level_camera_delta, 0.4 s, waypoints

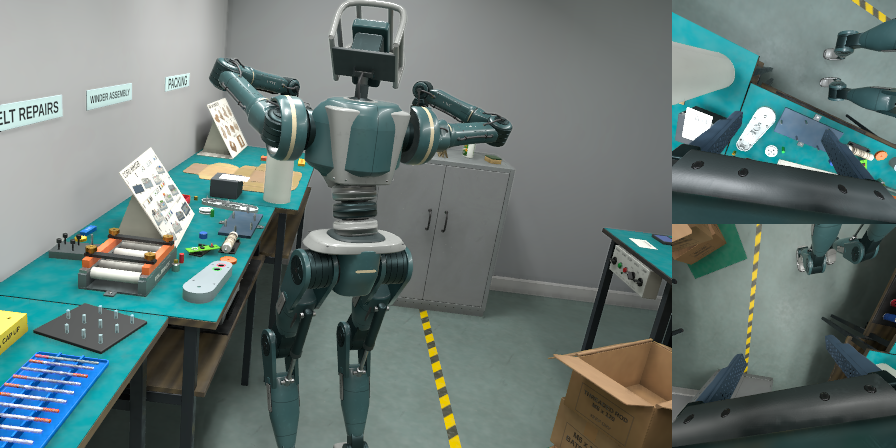R 323 332 2080, 0 100 0, -92 0 -38, 110. L -146 375 2068, 0 100 0, 17 0 -99, 110. Base. Camera 644, 4 30 95, 99 -12 0

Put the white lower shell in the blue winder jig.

R500500500 L469530508500448501500 B500500500
